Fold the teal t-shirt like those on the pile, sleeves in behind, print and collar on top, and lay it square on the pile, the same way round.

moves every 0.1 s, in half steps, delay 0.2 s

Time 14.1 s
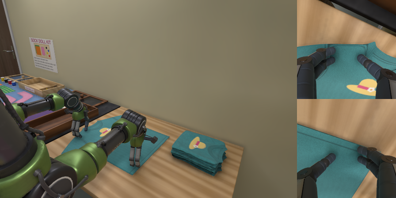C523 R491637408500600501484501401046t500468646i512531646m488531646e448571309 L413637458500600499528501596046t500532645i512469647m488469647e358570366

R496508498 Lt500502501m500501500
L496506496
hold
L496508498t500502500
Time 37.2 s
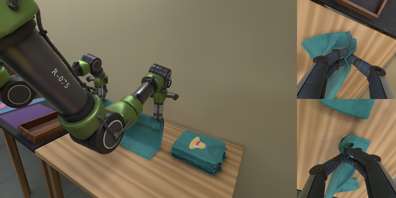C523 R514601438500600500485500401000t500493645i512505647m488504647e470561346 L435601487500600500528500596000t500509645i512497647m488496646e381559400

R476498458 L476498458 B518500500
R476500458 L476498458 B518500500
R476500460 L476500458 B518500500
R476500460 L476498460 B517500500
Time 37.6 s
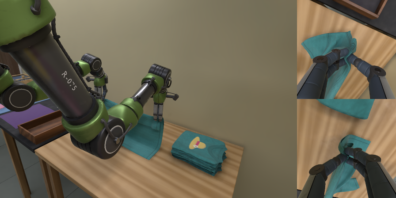C523 R514601438500600500486500401000t500493645i512505647m488504647e470564346 L435601487500600500528500596000t500509645i512497647m488496646e381563401

R476498460 L476498460 B516500500
R478496460 L476498460 B516500500
R478498460 L476498460 B516500500
R480498462 L478500462 B515500500
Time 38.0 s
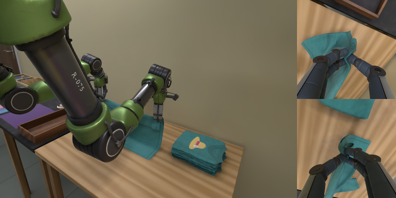C523 R514601438500600500485500401000t500493645i512505647m488504647e471567346 L435601487500600500528500596000t500509645i512497647m488496646e381566402

R480500464 L480498466 B514500500
R482498466 L480498468 B514500501
R482498468 L480498468 B513500501
R482498470 L482500470 B512500500
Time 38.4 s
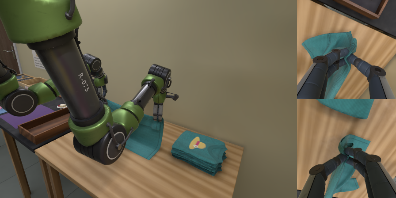C523 R514601437500600500485500401000t500493645i512505647m488504647e471569347 L435601486500600500528500596000t500509645i512497647m488496646e381569402

R484498472 L484498472 B511500500
R486498474 L486498474 B510500500
R488500478 L488498478 B508500500
R490500482 L488500480 B507500500
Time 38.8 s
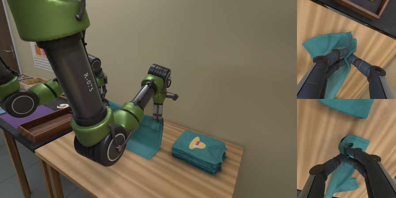C523 R513601437500600500486500401000t500493645i512505647m488504647e471571347 L435601486500600500528500596000t500509645i512497647m488496646e380570403

R490498484 L490498484 B506500500
R492498486 L492498486 B505500500
R494498488 L494498490 B504500500
R496498492
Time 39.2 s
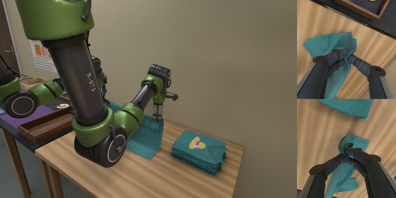C523 R513601437500600500486500401000t500493645i512505647m488504647e471571347 L435601486500600500528500596000t500509645i512497647m488496646e380571403

R496498494 L496498494
hold
hold
hold
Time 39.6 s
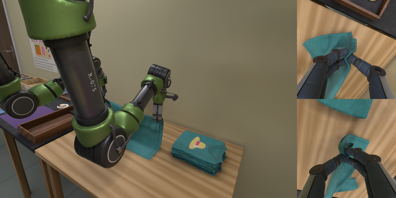C523 R513601437500600500486500401000t500493645i512505647m488504647e471572347 L434601486500600500528500596000t500509645i512497647m488496646e380571403

hold
hold
hold
hold
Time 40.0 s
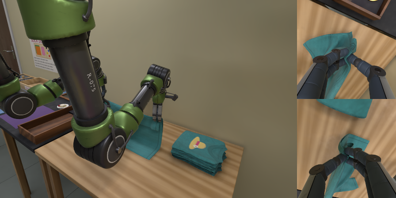C523 R513601436500600500486500401000t500493645i512505647m488504647e471572346 L434601485500600500528500596000t500509645i512497647m488496646e380571402

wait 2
R498498498e502508504 Le502508504
Re504516508 L498496498e504516506
R500496498e506524510 Le506524510
R500496498e508532514 Le508530512
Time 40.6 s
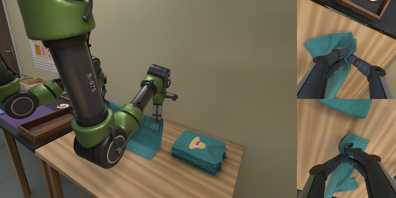C523 R513601436500600500486500401000t500493645i512505647m488504647e471572346 L434601485500600500528500596000t500509645i512497647m488496646e380571402

Re508536516 Le510536514
Re510542518 Le512542516
Re510546520 Le514546518
Re512548522 Le516548520
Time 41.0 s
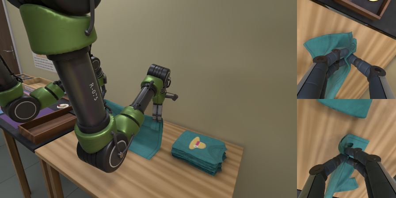C523 R513601436500600500486500401000t500493645i512505647m488504647e472576348 L434601485500600500528500596000t500509645i512497647m488496646e381576404

Re512548524 L500498498e516548522
Re514548526 Le516548522
Re514546526 Le518546524
Re514544526 Le518544524
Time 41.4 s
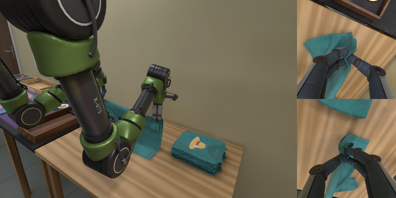C523 R513601436500600500486500401000t500493645i512505647m488504647e474584351 L434601485500600500528500596000t500509645i512497647m488496646e383584406

Re514540526 Le516540522
R498500498e512534522 L498500498e514534520
Re510528518 Le512528516
hold
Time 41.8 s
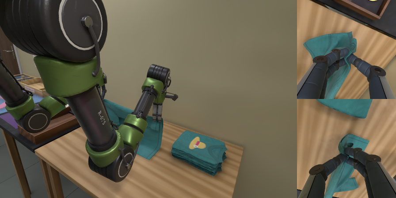C523 R513601436500600500486500401000t500493645i512505647m488504647e476592355 L434601485500600500528500596000t500509645i512497647m488496646e385591410

Re506514510 Le508512510
hold
hold
hold
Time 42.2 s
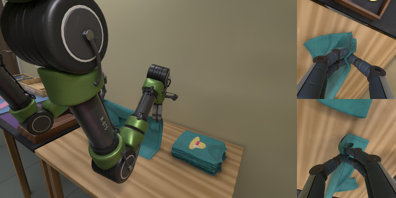C523 R513601436500600500486500401000t500493645i512505647m488504647e477595357 L434601485500600500528500596000t500509645i512497647m488496646e387595412

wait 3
R502504502 L502502502
R504506506 L504506506
R506510510 L506510512
R508512514498500500500 L508514514498500500500
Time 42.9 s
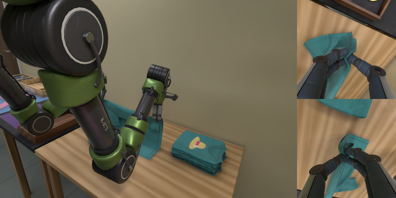C523 R513601437500600500486500401000t500493645i512505647m488504647e477596357 L434601485500600500528500596000t500509645i512497647m488496646e387595412

R510516516 L508516516
R510518518 L510518518
R512520520498500500500 L512520522498500500500
R514522524498500500500 L514522524
